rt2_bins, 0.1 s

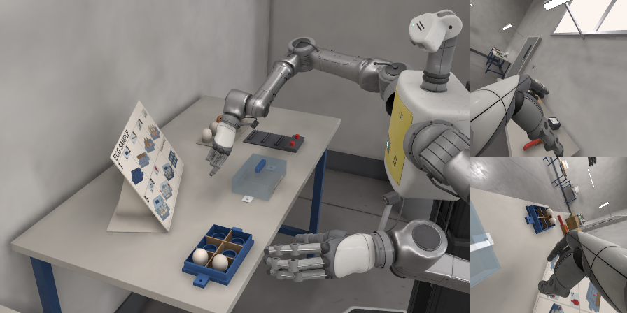R 663 -113 120, 44 5 -90, -6 100 3, 29, tips 13 19 134, 16 82 135, 7 47 80, -11 43 71. L 430 578 373, 89 -37 -26, -44 -86 -27, 104, tips 9 10 133, 25 -112 135, 7 -113 135, -11 -113 131. Base. Camera 460 1280 936, 8 -87 -48, -100 -10 1

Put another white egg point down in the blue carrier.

0 132 110 128 128 128 123 184 128 128 128 128 128 128 128 128 128 128 128 128 128 128 128 128 128 128 0 128 128 128 128 128 128 128 128 128 128 128 128 128 128 128
